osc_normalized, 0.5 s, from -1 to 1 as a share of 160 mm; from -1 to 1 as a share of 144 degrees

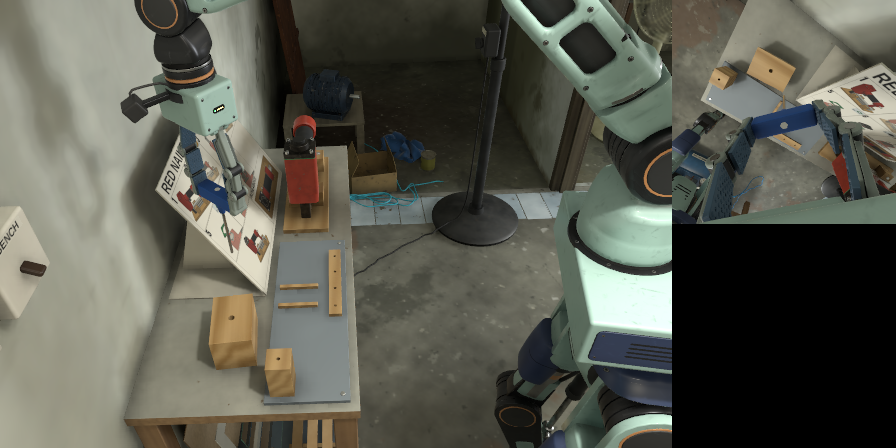R 616 18 304, -1 -1 -100, 87 -49 0, 75. Base. Camera 293 633 783, 17 -75 -64, -98 -19 -4

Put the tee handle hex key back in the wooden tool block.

[0.017, 0.247, -0.336, 0.001, -0.001, 0.278, 0.06, 0.000, 0.000, 0.000]
